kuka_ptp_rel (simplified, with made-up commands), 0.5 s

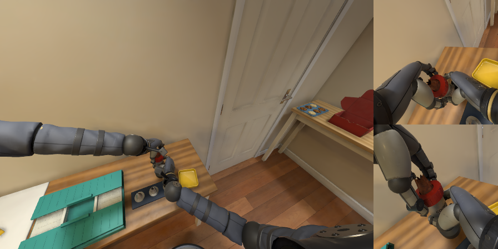R joints 11 7 -51 97 -41 -52 129, 535 58 970, 57 66 -49, 77 -64 4, 24, tips 15 26 123, 24 61 124, 6 67 125, -10 44 56, -22 42 51. L joints 103 27 -125 110 48 -44 80, 523 45 1043, -1 1 -100, -90 45 1, 66, tips 15 -6 125, 24 -87 126, 7 -87 126, -10 -41 65, -21 -39 59. Torso joints 844. Base. Camera 133 -17 1564, 74 -16 -65, -21 -98 0

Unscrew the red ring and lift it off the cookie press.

R: PTP_REL {A1 0.05, A2 -0.20, A3 -0.08, A4 -0.08, A5 -0.10, A6 -0.15, A7 -0.09}
R: GRIP(8.7)
L: PTP_REL {A1 11.91, A2 -8.54, A3 -19.81, A4 -6.70, A5 37.01, A6 34.31, A7 -47.44}
L: GRIP(66.0)
L: SET_ring({ring_x 0.0, ring_y 1.0, ring_z 0.9})
